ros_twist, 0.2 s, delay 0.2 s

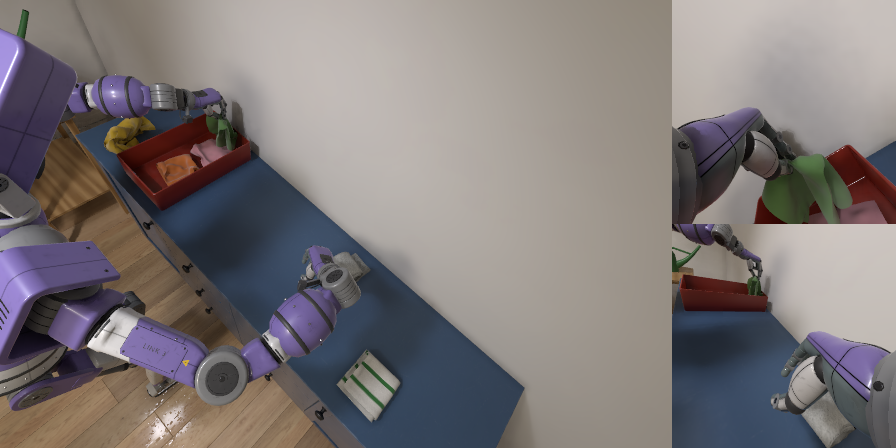R 504 -387 143, -15 28 -95, 73 68 9, 17, tips 15 24 124, 15 70 126, 6 43 74, -10 40 66. L 695 223 167, 38 -1 -92, -92 0 -38, 0, tips 13 -36 125, 24 -47 124, 7 -50 126, -10 -43 56. Base. Camera 180 -614 1000, 49 26 -83, 67 -73 16

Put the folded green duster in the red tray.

right_twist: {linear: {x: 0.000, y: 0.000, z: 0.000}, angular: {x: 0.00, y: 0.00, z: 0.00}}
right_gripper: {position: 0.017}
right_thumb: {thumb_x: 0.000, thumb_y: 0.000, thumb_z: 0.000}
right_index: {index_x: 0.000, index_y: 0.000, index_z: 0.000}
right_middle: {middle_x: 0.000, middle_y: 0.000, middle_z: 0.000}
right_ring: {ring_x: 0.000, ring_y: 0.000, ring_z: 0.000}
left_twist: {linear: {x: 0.014, y: -0.010, z: -0.028}, angular: {x: 0.00, y: -0.02, z: 0.00}}
left_gripper: {position: 0.000}
left_thumb: {thumb_x: 0.000, thumb_y: 0.000, thumb_z: 0.000}
left_index: {index_x: 0.000, index_y: 0.000, index_z: 0.000}
left_middle: {middle_x: 0.000, middle_y: 0.000, middle_z: 0.000}
left_ring: {ring_x: 0.000, ring_y: 0.000, ring_z: 0.000}
cmd_vel: {linear: {x: 0.000, y: 0.000}, angular: {z: 0.00}}
